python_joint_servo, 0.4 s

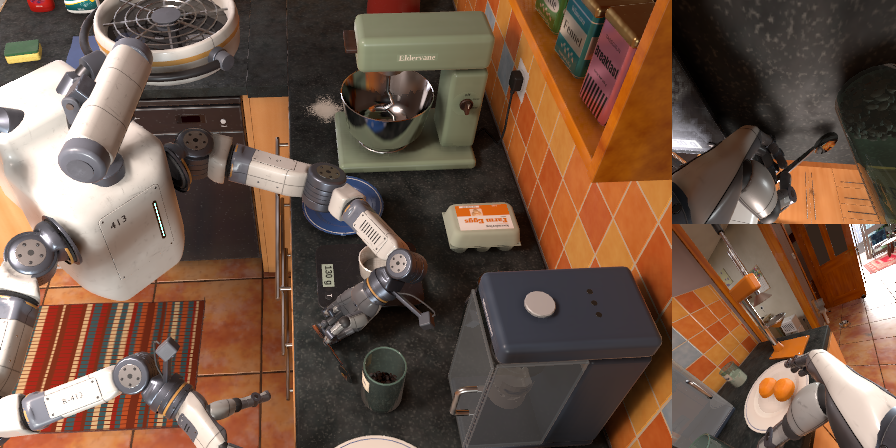R joints 59 54 -56 118 24 -54 132, 564 -111 152, 57 74 -37, 79 -61 -1, 96, tips 15 -12 123, 21 106 124, 4 106 125, -13 107 122, -28 104 102. L joints 74 36 -68 55 118 -103 111, 473 110 41, -24 -95 -17, 30 -24 92, 0, tips 18 -33 106, 20 -53 108, 6 -36 92, -11 -44 93, -21 -41 55. Torso joints 534. Camera 921 -368 1112, -44 50 -75, 75 66 1
right.servo_j([1.038, 0.946, -0.973, 2.055, 0.423, -0.942, 2.298])
right.gripper.move(0.096)
right.move_thumb(0.015, -0.012, 0.123)
right.move_index(0.021, 0.106, 0.124)
right.move_middle(0.004, 0.106, 0.125)
right.move_ring(-0.013, 0.107, 0.122)
right.move_little(-0.028, 0.104, 0.102)
left.servo_j([1.296, 0.627, -1.184, 0.967, 2.057, -1.792, 1.931])
left.gripper.move(0.000)
left.move_thumb(0.018, -0.033, 0.106)
left.move_index(0.020, -0.053, 0.108)
left.move_middle(0.006, -0.036, 0.092)
left.move_ring(-0.011, -0.044, 0.093)
left.move_little(-0.021, -0.041, 0.055)
torso.move(0.534)

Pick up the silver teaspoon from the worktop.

right.servo_j([1.038, 0.945, -0.974, 2.053, 0.423, -0.942, 2.297])
left.servo_j([1.297, 0.626, -1.184, 0.963, 2.057, -1.793, 1.929])
left.gripper.move(0.004)
left.move_thumb(0.018, -0.029, 0.106)
left.move_index(0.020, -0.059, 0.107)
left.move_middle(0.006, -0.036, 0.090)
left.move_ring(-0.011, -0.044, 0.092)
